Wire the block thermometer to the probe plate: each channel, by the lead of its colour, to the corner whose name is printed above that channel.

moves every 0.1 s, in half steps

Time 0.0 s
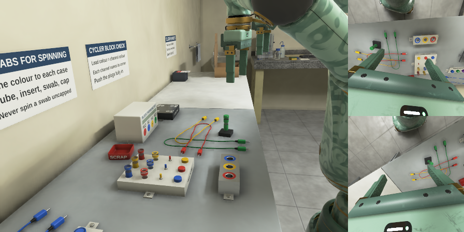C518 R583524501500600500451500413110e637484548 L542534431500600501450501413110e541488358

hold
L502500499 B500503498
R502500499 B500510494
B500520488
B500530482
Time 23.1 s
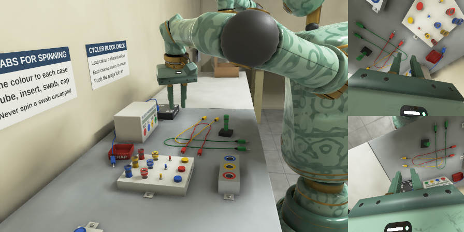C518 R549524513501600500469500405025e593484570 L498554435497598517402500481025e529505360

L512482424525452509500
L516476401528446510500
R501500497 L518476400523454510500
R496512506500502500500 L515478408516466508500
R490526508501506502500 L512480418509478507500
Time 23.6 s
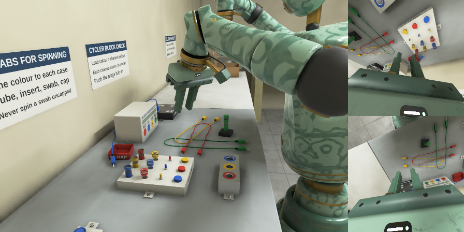C518 R548526514500600500468500405025e592484570 L502548410478592533418500443025e551519335

R484550513501520504500 L510484433503488503500
R477570518503538507500 L507490452
R472578522506560510500 L502492473
R471576520509576511500 L502496488
R475574519511582511500 L502498495500500500500
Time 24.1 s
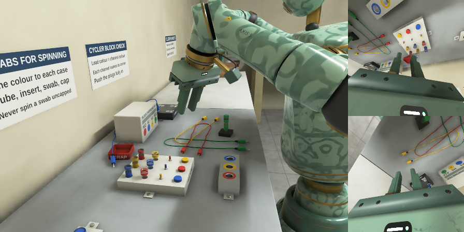C518 R541545518494600507427501432025e588493573 L503546401476591533420500440025e559525331

R477570518513584510500
R475570519515584509500
R475572519516584507500
R475572519517584504500
R476570516516584502500
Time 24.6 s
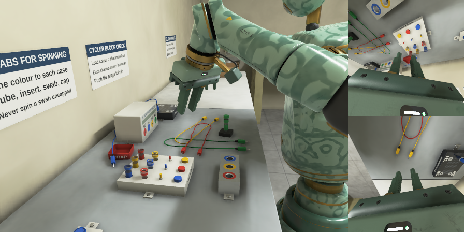C518 R534564523501597524400501503025e578500569 L503546401476591533420500440025e559525331

R476570516514580498500
R479572517514576497500
R483572516512560497500
R486570512508542499500
R492558507504524500500
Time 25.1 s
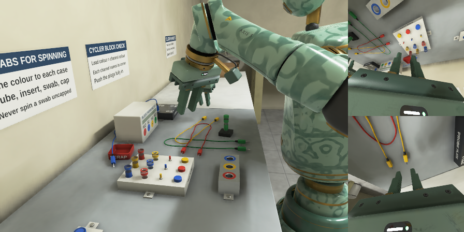C518 R529583527519594528417500555025e568513563 L503546401476591533420500440025e559525331

R497544503502510499500
R498524501
R500512500
R500502500
hold
hold
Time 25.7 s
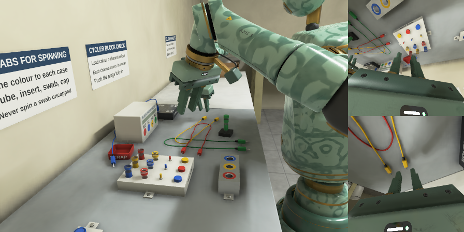C518 R529588527520594528418500557025e567517563 L503546401476591533420500440025e559525331

hold
hold
hold
R502498499 L503500501
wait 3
R500514500
R500528500499500503500
R500536500
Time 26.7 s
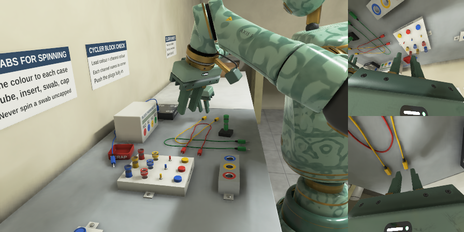C518 R529591527519594528418500557025e566519563 L503546401476591533420500440025e559525331

R500534500
R500528500
R502518499500500500500
R502510499
R500506500
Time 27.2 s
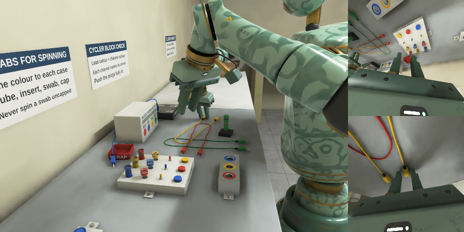C518 R529598527519594528418500557025e566523563 L503546401476591533420500440025e559525331

R500502500
hold
R502498499500500500475
hold
hold
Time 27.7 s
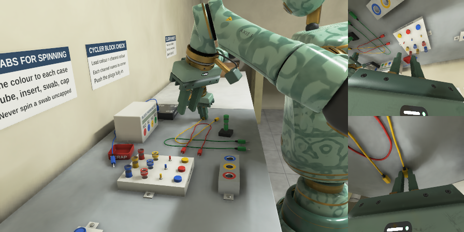C518 R529598527519594528418500557012e566523563 L503546401476591533420500440025e559525331

hold
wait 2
R500488500
R499472498500498500500
R486450486500492500500
R472436473500482500500
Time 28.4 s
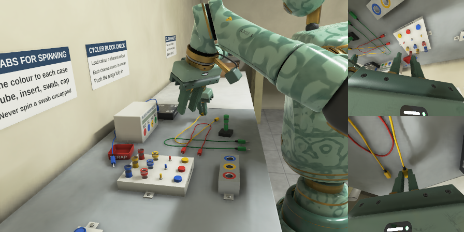C518 R527590525518594528415500553012e565519562 L503546401476591533420500440025e559525331

R456444460500460500500
R448466452500438500500
R447482450502424499500e475486450
R451490453500420500500e482492462
R452496455500420500500
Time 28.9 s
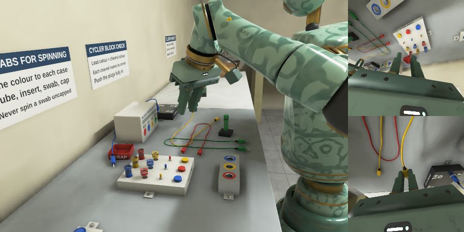C518 R514584512499594534400501495012e559512549 L503546401476591533420500440025e559525331

R452498457501420502500
R452500457501420502500
R452500457498420501500
R450502457498420501500
R450504457500422500500
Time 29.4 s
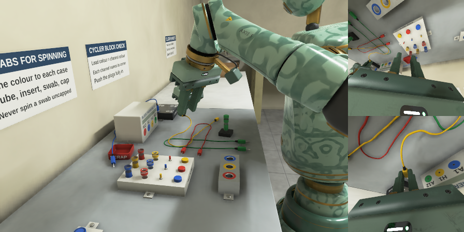C518 R502584502478594526425500434012e557512543 L503546401476591533420500440025e559525331

R447506459500424500500
R446510462500426500500
R442516467500440500500
R443520476498458501500
R452520487498478501500
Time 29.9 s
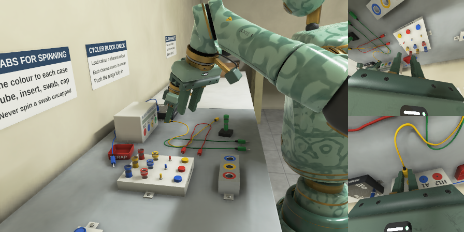C518 R487587492468594509474500403012e554517538 L503546401476591533420500440025e559525331

R465518499501492502500
R480512504501498502500
R493506503
R498502501
hold
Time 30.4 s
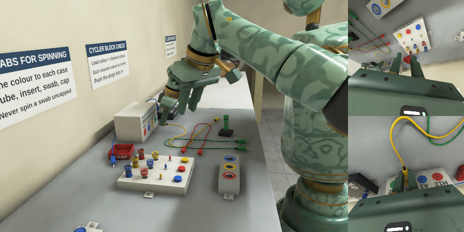C518 R482591492466594508478500402012e553521535 L503546401476591533420500440025e559525331

hold
hold
R496500506499500498500
R489500511499500496500
R487500510
R487500505
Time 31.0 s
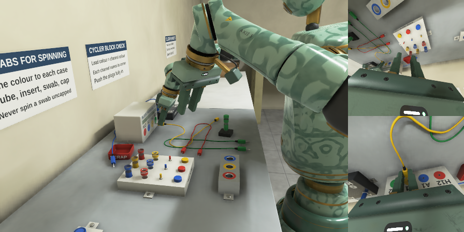C518 R480591493468595507478500402012e553522534 L503546401476591533420500440025e559525331

R490498502
R490498502
R490498502
R492498501
R493498503
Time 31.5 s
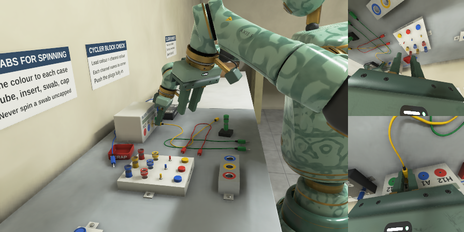C518 R477591494468595507478500402012e552523532 L503546401476591533420500440025e559525331

R491500504
hold
hold
hold
hold
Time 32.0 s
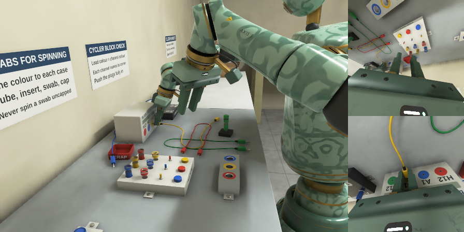C518 R476591494468595507478500402012e552524531 L503546401476591533420500440025e559525331

hold
R493500503501500502500
R484500504
R479500506501500504500
R475500508 L498500501
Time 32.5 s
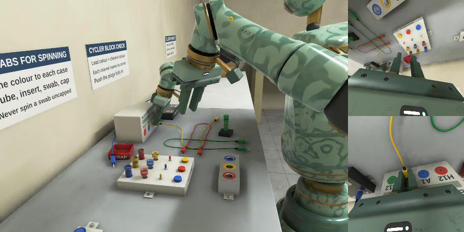C518 R475591494469595507478500403012e552524529 L504546401476591533420500440025e559525331

R477500507
R477500507
hold
hold
R485500506
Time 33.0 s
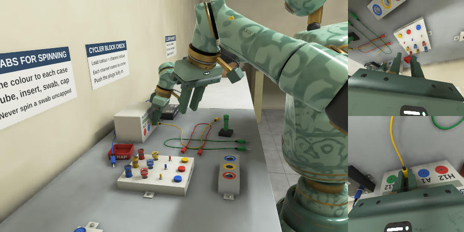C518 R474591495469595507478500402012e552525528 L504546401476591533420500441025e559525331

R494500502500500504500
R500500500
R504500499
hold
hold
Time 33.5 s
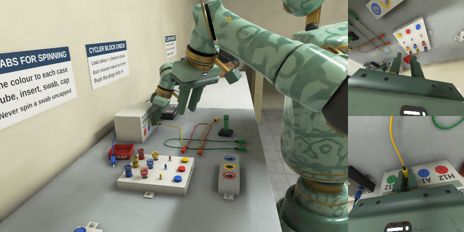C518 R474591495467594507478500402012e552524530 L503546401476591533420500440025e559525331

hold
hold
R504500499499500498513
hold
hold
R501498502
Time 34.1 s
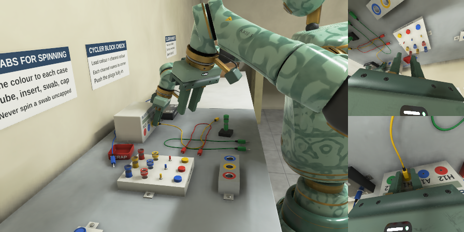C518 R475591495468595507478500402025e552524530 L503546401476591533420500440025e559525331

R504492500
R510482498
R528464500500502500500
R554446506500508500500
R577446514501524502500e523446557
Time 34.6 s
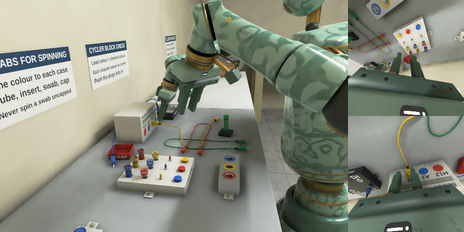C518 R480584495468594508476500403025e554517536 L503546401476591533420500440025e559525331

R590460524501546504500e525452552
R589476529501566504500
R584486533501578504500
R580494532504584505500
R578498533505584502500
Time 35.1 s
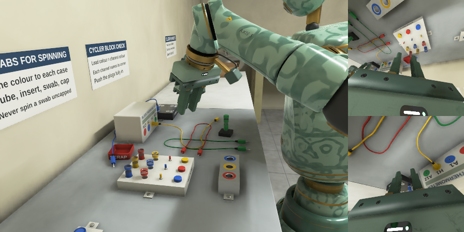C518 R504578503476592530421499438025e559507544 L503546401476591533420500440025e559525331

R578500533505584502500
R578500533505586502500
R578502533506586500500
R579502535508586499500e505508517
R579504535508584499500
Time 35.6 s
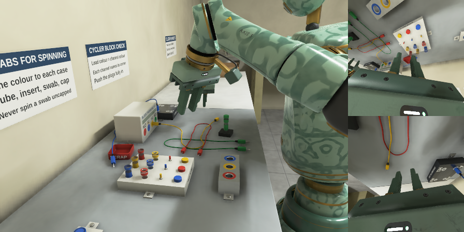C518 R524578512504590543401499510025e560506547 L503546401476591533420500441025e559525331

R579508535506580498500
R578514533505570496500
R575524530503554497500
R557530522504534499500
R534534514502516499500
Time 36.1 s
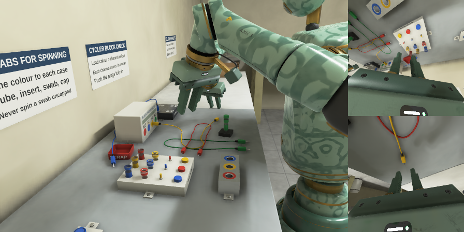C518 R541583520525589539416500555025e564512558 L503546401476591533420500441025e559525331

R516530507499506498500
R505518502499502498500
R502506499
hold
hold
R500500500
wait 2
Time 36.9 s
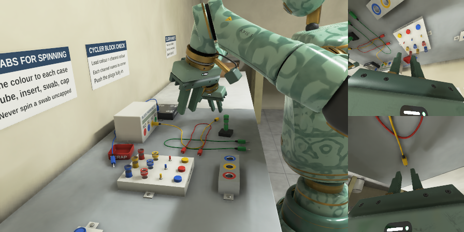C518 R543587521527589538418500557025e564515559 L503546401476591533420500440025e559525331

hold
R498514501
R496530501499500503500
R498538501
R500536500
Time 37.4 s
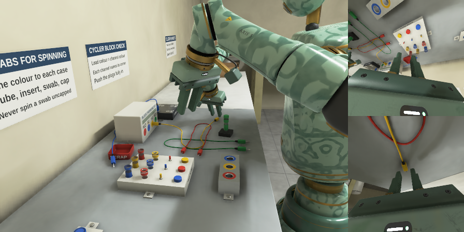C518 R542594521526589538418500557025e564519559 L503546401476591533420500440025e559525331

R502528499
R502520499
R500512500
R500506500
hold
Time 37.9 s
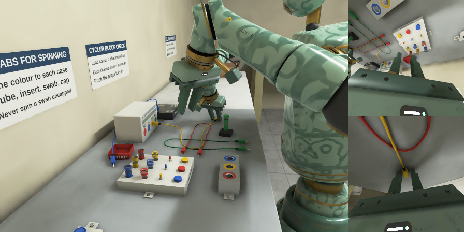C518 R542598521526589538418500557025e563522558 L503546401476591533420500440025e559525331

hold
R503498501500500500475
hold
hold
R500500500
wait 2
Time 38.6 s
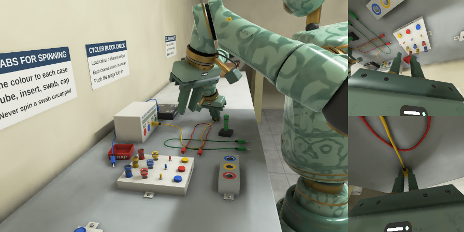C518 R542598521526589538418500557012e563522559 L503546401476591533420500440025e559525331

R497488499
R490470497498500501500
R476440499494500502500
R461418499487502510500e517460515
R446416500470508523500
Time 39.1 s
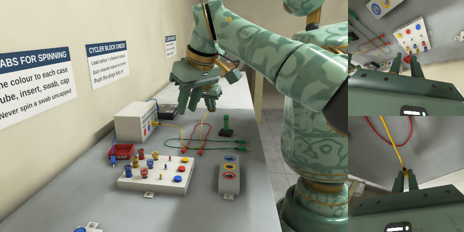C518 R536584520521593530418500558013e565516560 L503546401476591533420500440025e559525331

R432428504455512533500
R423442507446514543500
R418456510442516549500
R414468511440516554500
R412476516441516556500
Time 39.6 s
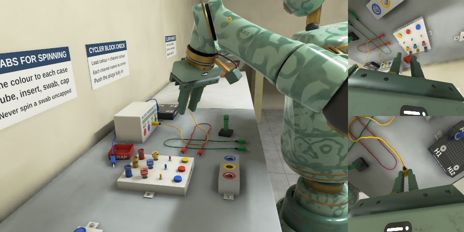C518 R514571522482596480427500568012e579523577 L503546401476591533420500440025e559525331

R411484525443516557500
R415492534446516558500
R420502541450514559500
R424512548455514555500
R433524548466512544500
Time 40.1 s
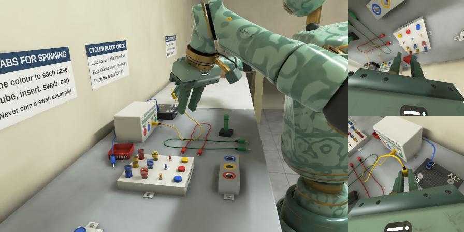C518 R492571533438559449437500578012e594545585 L503546401476591533420500440025e559525331

R443534547476508531500
R463540530487506516500
R482540514494504507500
R494526502
R500514500
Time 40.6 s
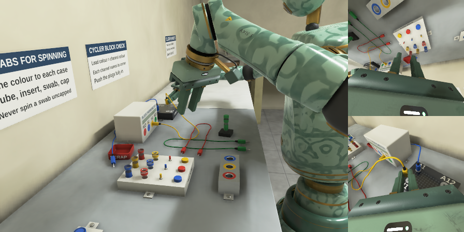C518 R485579539430547447440500580012e595556582 L503546401476591533420500440025e559525331

hold
hold
hold
hold
hold
R502502499497500503500
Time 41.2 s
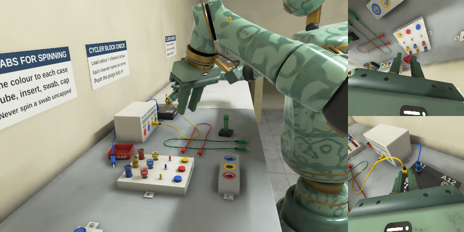C518 R485580538430547447440500580012e595556582 L503546401476591533420500440025e559525331

R502506499495500509500
R502508499494500511500
R502508499493500509500
R500508500
R500510500
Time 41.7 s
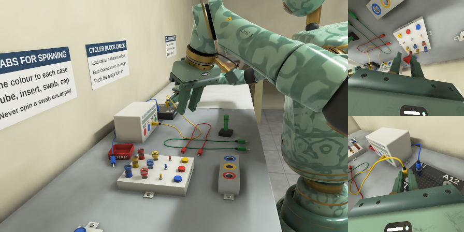C518 R485582538427540445440500580012e598561581 L503546401476591533420500440025e559525331

R502510499
R502510499
R500510500
R500510500
R502510499
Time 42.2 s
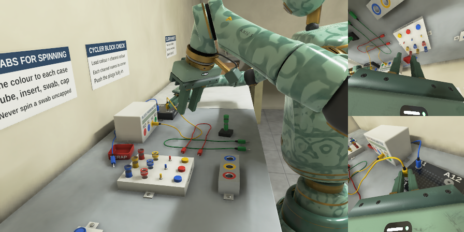C518 R485585538427539445440500580012e598562581 L503546401476591533420500440025e559525331

R502510499
hold
hold
hold
hold
R501510497
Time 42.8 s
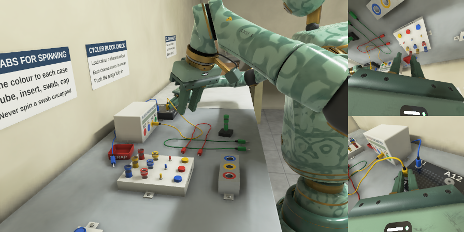C518 R485586538426539445440500580012e598563580 L503546401476591533420500440025e559525331

R501518497
R501522497501498497500
R501526497
R501528497
R499528498
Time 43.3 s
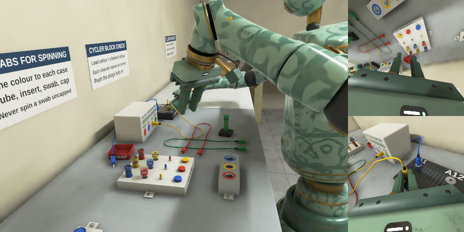C518 R486587538426538444440500580012e598564580 L503546401476591533420500441025e559525331

hold
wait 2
R501516497
R501508497
R501502497500500496500
R501498497
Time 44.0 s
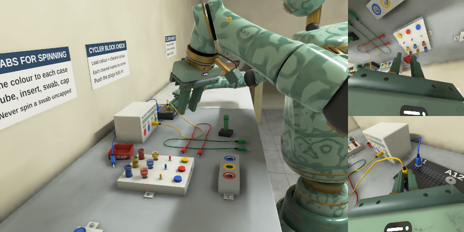C518 R485587538427539444440500580012e598564580 L503546401476591533420500440025e559525331

hold
R501498497500500500500
hold
hold
R501498497500498500513 L502508510500498500508
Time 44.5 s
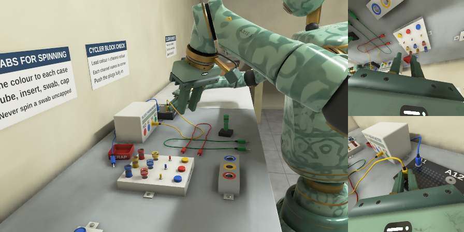C518 R485587538427540445440500580012e598563580 L503546401476591533420500440025e559525331

L501516523497494499500
L498528542497480497500
R501498504 L498538559493462494500
R509492507 L499542563490446491500e441446541
R521482515 L499540561491434489500e434434555
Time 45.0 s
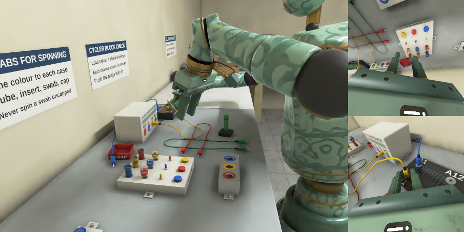C518 R486587539427540444439500579025e598563580 L503555413473594521437500422033e549517337

R544464528501498497500 L498538559493424488500
R566452540504494494500 L500540558495420487500
R581448545515482483500 L501540560497418488500
R589448544526468472500 L499540561500416489500
R583454540535456464500 L497540562501416493500
